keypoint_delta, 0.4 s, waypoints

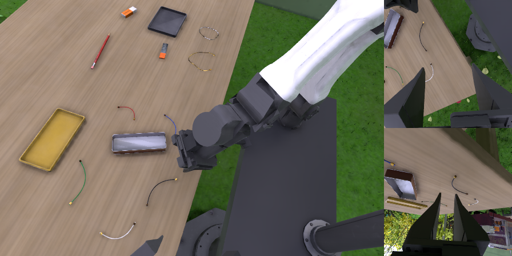R 53 567 230, -62 77 -15, 27 3 -96, 22. L 26 456 22, 9 89 45, 69 27 -68, 75. Camera 625, 10 86 51, 99 -12 0

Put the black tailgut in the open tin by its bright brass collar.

R482545488501502492508499484
